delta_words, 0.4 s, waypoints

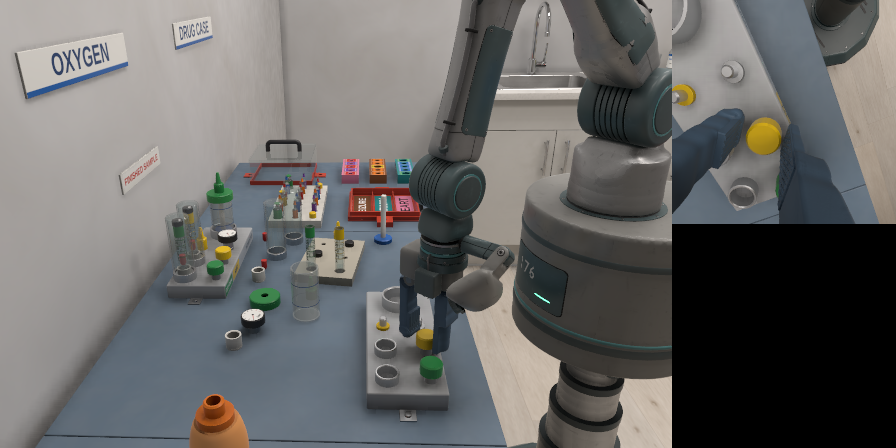R 144 489 685, 1 100 1, 73 0 -68, 40. Base. Camera 549, -1 40 92, 100 2 0

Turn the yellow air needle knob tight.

R right 5 away 16 tipnear 1 ccw 52 B500500500
